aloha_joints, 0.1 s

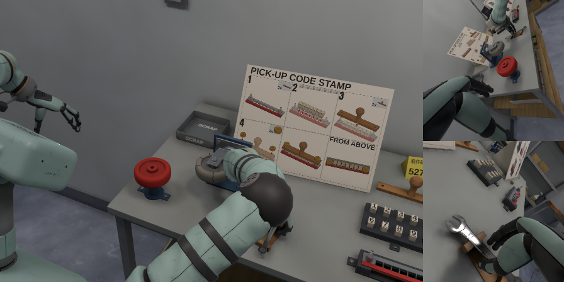R joints 137 64 -136 94 125 -99 165, 575 -366 876, 0 0 -100, -3 -100 0, 25, tips 12 20 105, 17 58 105, 4 58 105. L joints -13 130 54 107 152 -66 9, 479 201 1056, -1 0 -100, -64 76 0, 81, tips 13 10 103, 18 -89 104, 3 -90 105. Torso joints 123. Base. Camera -156 -493 1682, 74 31 -60, 41 -91 3
[-0.234, 2.264, 0.941, 1.871, 2.645, -1.154, 0.164, 1.00, 0.013, 0.010, 0.103, 0.018, -0.089, 0.104, 0.003, -0.090, 0.105, 2.395, 1.124, -2.370, 1.641, 2.188, -1.720, 2.883, 0.31, 0.012, 0.020, 0.105, 0.017, 0.058, 0.105, 0.004, 0.058, 0.105, 0.123, 0.000, 0.000, 0.000]

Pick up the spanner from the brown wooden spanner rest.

[-0.234, 2.265, 0.942, 1.870, 2.645, -1.154, 0.164, 1.00, 0.013, 0.010, 0.103, 0.018, -0.089, 0.104, 0.003, -0.090, 0.105, 2.386, 1.123, -2.369, 1.643, 2.179, -1.710, 2.887, 0.31, 0.013, 0.020, 0.105, 0.018, 0.057, 0.105, 0.004, 0.058, 0.105, 0.123, 0.000, 0.000, 0.000]
